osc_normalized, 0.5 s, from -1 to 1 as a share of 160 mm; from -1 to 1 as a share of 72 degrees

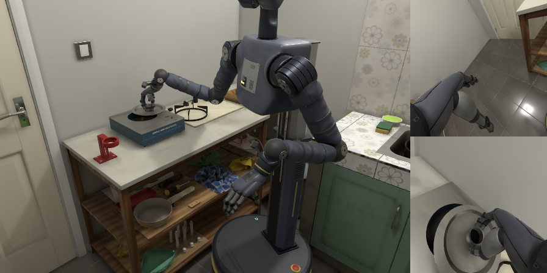R 428 -575 122, 1 -1 -100, 50 -87 2, 42, tips 15 17 124, 23 74 125, 6 74 125, -10 42 56, -22 41 51. L 304 319 67, 0 0 -100, -100 0 0, 96, tips 15 12 123, 21 -106 124, 4 -106 125, -13 -107 122, -28 -104 102. Base. Camera 706 1047 729, -32 -84 -44, -93 36 -2

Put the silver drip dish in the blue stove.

[0.218, 0.056, -0.001, 0.000, 0.000, 0.000, 0.44, 0.000, 0.000, 0.000, 0.000, 0.000, 0.000, 0.000, 0.000, 0.000, 0.000, 0.000, 0.000, 0.000, 0.000, 0.000, 0.000, 0.000, 0.000, 0.000, 0.000, 0.000, -1.00, 0.000, 0.000, 0.000, 0.000, 0.000, 0.000, 0.000, 0.000, 0.000, 0.000, 0.000, 0.000, 0.000, 0.000, 0.000, 0.000, 0.000, 0.000]
